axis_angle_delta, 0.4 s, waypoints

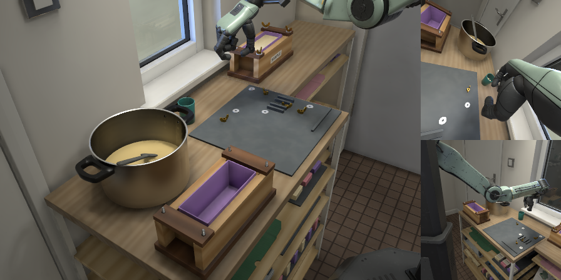R 446 -548 196, 0 0 -100, 98 19 0, 18, tips 22 31 129, 23 82 130, 8 53 90, -14 48 80. Base. Camera 757 498 703, -17 -78 -60, -97 24 -4

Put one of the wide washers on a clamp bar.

position: 0.0 0.0 -9.5; gripper: 1.8; thumb: 0.0 0.0 0.0; index: 0.0 0.0 0.1; middle: 0.0 0.0 0.0; ring: 0.0 0.0 0.0
base: 0.0 0.0 0.0
